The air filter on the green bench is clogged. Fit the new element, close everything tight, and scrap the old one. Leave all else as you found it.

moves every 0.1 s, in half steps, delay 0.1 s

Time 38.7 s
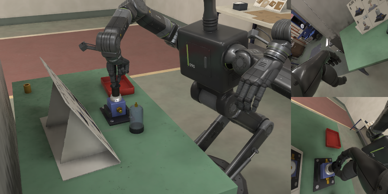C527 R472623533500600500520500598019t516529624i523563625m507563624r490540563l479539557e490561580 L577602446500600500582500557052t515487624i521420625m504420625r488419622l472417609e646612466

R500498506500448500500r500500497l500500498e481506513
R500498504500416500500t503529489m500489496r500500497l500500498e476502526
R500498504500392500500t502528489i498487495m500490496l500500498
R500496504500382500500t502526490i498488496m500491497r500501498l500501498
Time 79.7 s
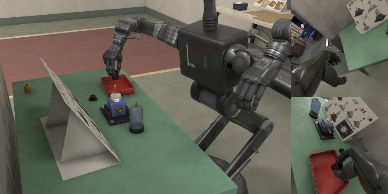C527 R466640597500600500449500414026t515526624i524566625m507567625r490543556l478541551e493604694 L577601447500600500582500557052t515487624i521420625m504420625r488419622l472417609e646613466

hold
hold
R499500498
R499500496
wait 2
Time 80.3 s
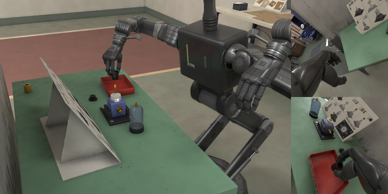C527 R466640597500600500449500414026t515526624i524566625m507567625r490543556l478541551e493604694 L577601447500600500582500557052t515487624i521420625m504420625r488419622l472417609e646613466

hold
R499520503
R499542503
R499558503
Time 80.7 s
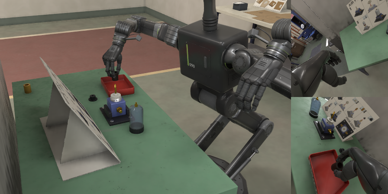C527 R466642597500600500449500414026t515526624i524566625m507567625r490543556l478541551e493604694 L577601447500600500582500557052t515487624i521420625m504420625r488419622l472417609e646613466

R499554503
R501542502
R501528502
R500514500
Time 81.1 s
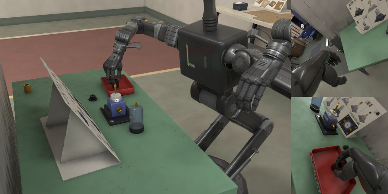C527 R466652597500600500449500414026t515526624i524566625m507567625r490543556l478541551e494605695 L577601447500600500582500557052t515487624i521420625m504420625r488419622l472417609e646613466

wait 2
Rt501507498i499497499m500497499
R500498500t500502500i500499500m500499500
Rt500499500i500501500m500501500
Rt500499500i500501500m500501500
Rt500498500i500502500m500502500
R498494501499502498500t500498500i500503500m500502500
R498474501497508497500t500495500i500507500m500505500r500499501l500499501
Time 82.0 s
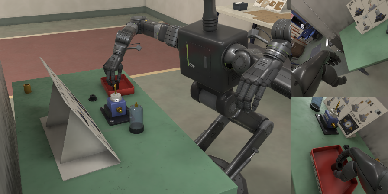C527 R466653597500600500449500414030t515524624i524568625m507569625r490543556l478541551e494605695 L577602447500600500582500557052t515487624i521420625m504420625r488419622l472417609e646613466

R492454501496516495500t500498500i500503500m500502500r500497503l500499504
R464444501495526493500t500494500i500507500m500507500r500498506l500499503
R430448501492532490500t500493500i500507500m500508500l501499506
R398466502489538489500t500493500r500500503
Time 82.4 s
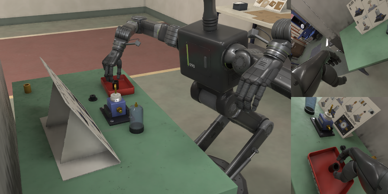C527 R464646597503600498441500419038t515520624i524573625m507573625r490540559l478540554e493604695 L577601447500600500582500557052t515487624i521420625m504420625r488419622l472417609e646613466

R383486501489538489500r500500502l501499504
R377498503489538489500r500500502l500500502
R377500501488538492500r500500502e464480471
R377500503487540494500r500500502l500500501e465478468
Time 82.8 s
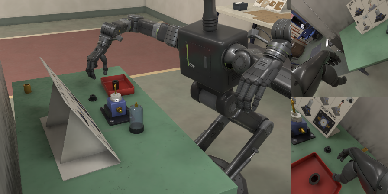C527 R444642597509599490423500436051t515514624i524580625m507580625r490540563l479539559e488602690 L577601447500600500582500557052t515487624i521420625m504420625r488419622l472417609e646613466

R379500502487540494500r500500502e463478465
R380502504487538494500e462482461
R379500502487538494500e463482458
R377500503486538497500e461482453
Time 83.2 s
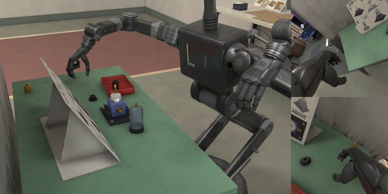C527 R421642597511597479410501457052t515513624i524580625m507580625r490540566l479539560e481598683 L577602447500600500582500557052t515487624i521420625m504420625r488419622l472417609e646613466

R381500502487538499500
R382502503487540499500
R382500503485540499500
R382502503485540501500
